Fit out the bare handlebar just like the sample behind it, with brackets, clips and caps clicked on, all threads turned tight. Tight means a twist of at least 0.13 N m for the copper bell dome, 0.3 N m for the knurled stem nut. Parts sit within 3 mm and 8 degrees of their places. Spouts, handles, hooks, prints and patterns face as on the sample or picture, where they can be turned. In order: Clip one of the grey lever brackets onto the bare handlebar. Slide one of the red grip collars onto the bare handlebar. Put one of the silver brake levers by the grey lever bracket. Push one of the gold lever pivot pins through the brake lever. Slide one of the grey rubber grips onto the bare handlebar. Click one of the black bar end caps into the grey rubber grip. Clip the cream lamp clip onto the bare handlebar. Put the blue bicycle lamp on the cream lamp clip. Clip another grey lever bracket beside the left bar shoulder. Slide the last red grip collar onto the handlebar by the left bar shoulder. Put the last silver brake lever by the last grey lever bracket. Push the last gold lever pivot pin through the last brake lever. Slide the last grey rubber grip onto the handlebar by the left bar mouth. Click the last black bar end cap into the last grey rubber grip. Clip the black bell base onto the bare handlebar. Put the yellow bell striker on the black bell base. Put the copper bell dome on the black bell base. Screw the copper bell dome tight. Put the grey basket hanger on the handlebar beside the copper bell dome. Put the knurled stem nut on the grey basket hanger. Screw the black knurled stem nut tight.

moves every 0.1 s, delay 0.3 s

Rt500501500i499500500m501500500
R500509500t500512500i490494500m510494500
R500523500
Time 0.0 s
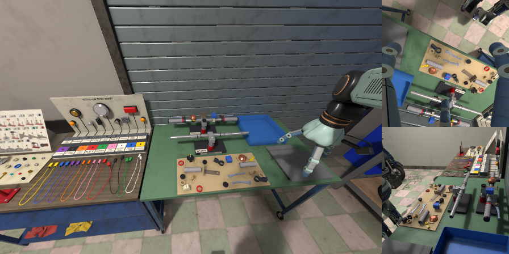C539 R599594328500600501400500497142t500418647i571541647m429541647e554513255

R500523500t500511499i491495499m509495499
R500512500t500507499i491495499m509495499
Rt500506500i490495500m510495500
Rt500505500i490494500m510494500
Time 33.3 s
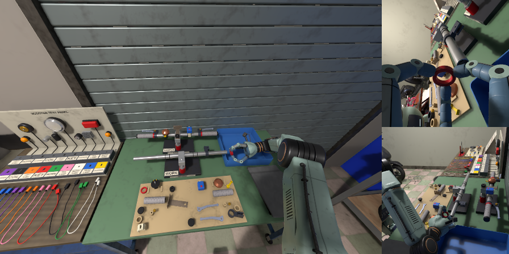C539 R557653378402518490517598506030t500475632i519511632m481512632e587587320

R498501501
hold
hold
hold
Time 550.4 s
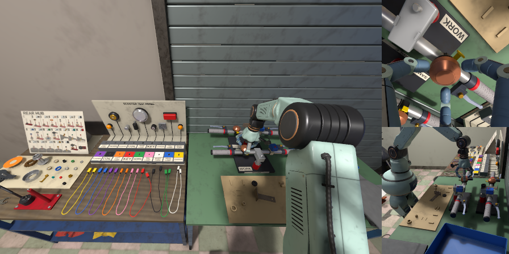C539 R580647382500600499404500471055t500465637i531518637m469518637e563545307

R500500500500470500500
R500500500500490500500
hold
hold
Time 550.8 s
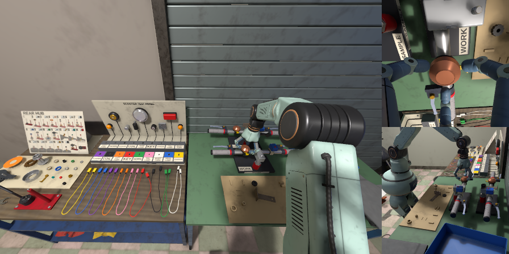C539 R580647382500600499450500413055t500465637i531518637m469518637e563545307

R500502499t500502498i496497496m504497496
R500504499t500505496
R500504500i496498496m504498496
R500504501500504500500t500502498i496498499m503498499
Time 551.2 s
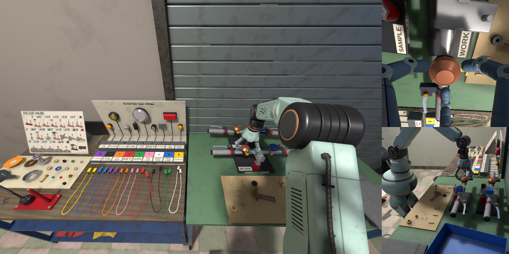C539 R580647382500600499458500409055t500465637i531518637m469518637e563545307

R499502500500522500500t500497502m505497499
R499501500500541500500i499500500m500499500
R500501500500550500500t500504500i494497497m506497497
R501501501500552499500t500511496i487493493m512493493
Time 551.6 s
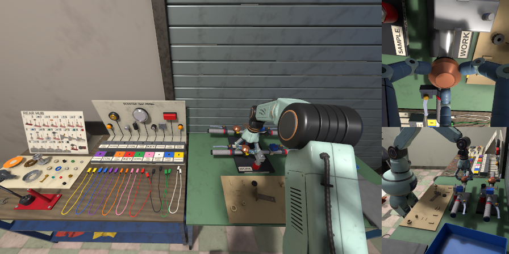C539 R580649382500600499453499412046t500468633i526515633m474515633e563545307

R500500501500552499500t500514494i483491490m517491490
R500500500500553500500
R501500500500553500500
R501500500500552499500
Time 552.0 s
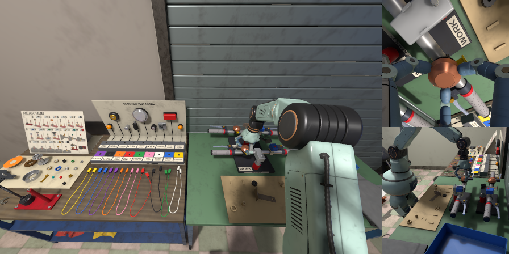C539 R580649382500600499410500457044t500468635i525514632m475515632e563545307

R500500500500552499500
R501500500500553500500
R501500500500552500500
R501500499500551499500
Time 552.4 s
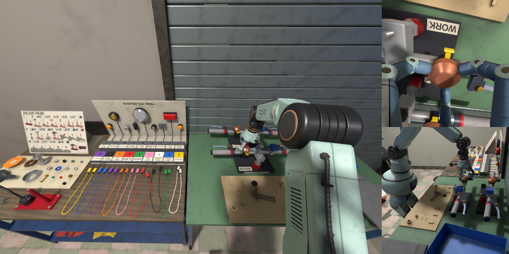C539 R580649382500600500410500543044t500468635i525514632m475515632e563545307

R500500499500552499500
R500500499500551500500
R501500499500552500500
R500500499499553500500
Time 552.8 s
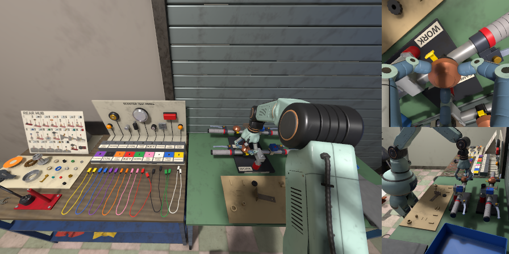C539 R580649382500600501466499594044t500469635i525514632m475515632e563545307

R500500499499552500500
R500500499500552500500
R500500499500551500500
R500500499499551500500
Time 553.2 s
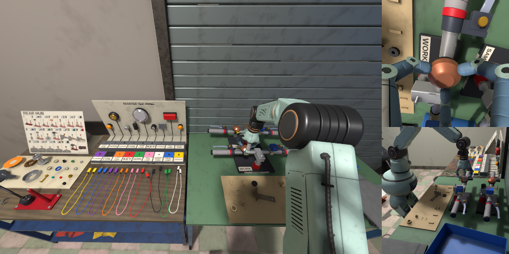C539 R581649382500600501534500594044t500469635i525514632m475515632e563545307

R500500499499552500500
R499500499500553499500
R499500499500552499500
R499500499500552500500
